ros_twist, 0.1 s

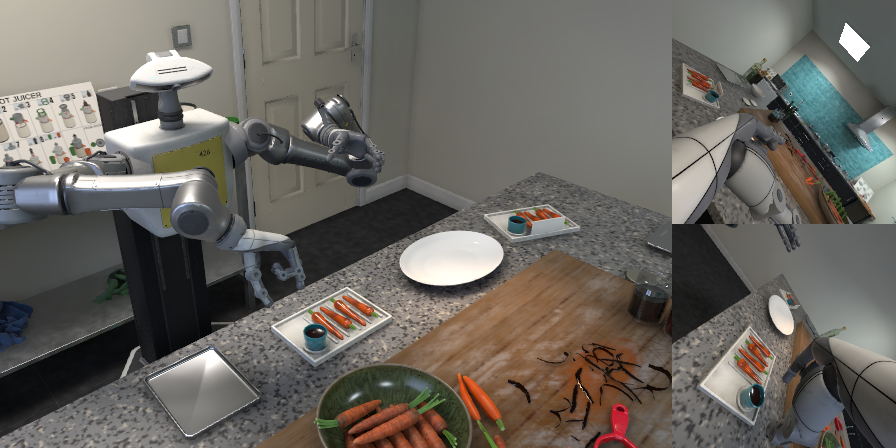R 713 -194 143, 39 3 -92, 17 98 10, 36, tips 13 15 134, 17 87 135, 7 47 80, -11 43 71. L 519 213 236, 63 -77 -8, -77 -64 5, 104, tips 9 10 133, 25 -112 135, 6 -113 135, -11 -113 131. Base. Camera 1385 -763 777, -60 63 -49, 72 69 1

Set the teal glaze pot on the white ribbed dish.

right_twist: {linear: {x: -0.004, y: -0.001, z: 0.003}, angular: {x: 0.00, y: 0.00, z: 0.00}}
right_gripper: {position: 0.037}
right_thumb: {thumb_x: 0.000, thumb_y: 0.000, thumb_z: 0.000}
right_index: {index_x: 0.000, index_y: 0.000, index_z: 0.000}
right_middle: {middle_x: 0.000, middle_y: 0.000, middle_z: 0.000}
right_ring: {ring_x: 0.000, ring_y: 0.000, ring_z: 0.000}
left_twist: {linear: {x: 0.003, y: 0.004, z: -0.002}, angular: {x: 0.00, y: 0.00, z: 0.00}}
left_gripper: {position: 0.104}
left_thumb: {thumb_x: 0.000, thumb_y: 0.000, thumb_z: 0.000}
left_index: {index_x: 0.000, index_y: 0.000, index_z: 0.000}
left_middle: {middle_x: 0.000, middle_y: 0.000, middle_z: 0.000}
left_ring: {ring_x: 0.000, ring_y: 0.000, ring_z: 0.000}
cmd_vel: {linear: {x: 0.000, y: 0.000}, angular: {z: 0.00}}
